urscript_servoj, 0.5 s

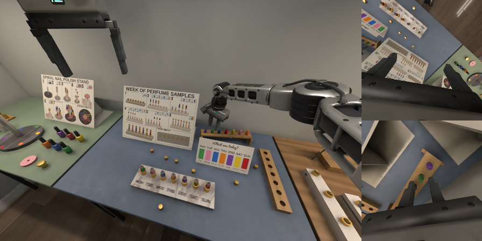R joints 87 32 -108 58 -81 72 -98, 570 -263 105, 0 0 -100, 84 54 0, 32. L joints 128 29 -96 83 -59 106 -124, 431 131 462, 0 0 -100, 0 100 0, 110. Torso joints 445. Base. Camera 124 -13 548, 76 -12 -64, -16 -99 0
servoj([1.5178, 0.5528, -1.8809, 1.0040, -1.4200, 1.2617, -1.7029]) # right
rq_move(182) # right
servoj([2.2264, 0.5079, -1.6778, 1.4459, -1.0215, 1.8493, -2.1557]) # left
rq_move(0) # left
set_torso([0.445])
set_base([0.000, 0.000, 0.0000])

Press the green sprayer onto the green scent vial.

servoj([1.4679, 0.5389, -1.8845, 0.9720, -1.4326, 1.2165, -1.7111]) # right
servoj([2.2265, 0.5085, -1.6776, 1.4468, -1.0212, 1.8494, -2.1553]) # left
set_base([0.000, 0.000, 0.0003])
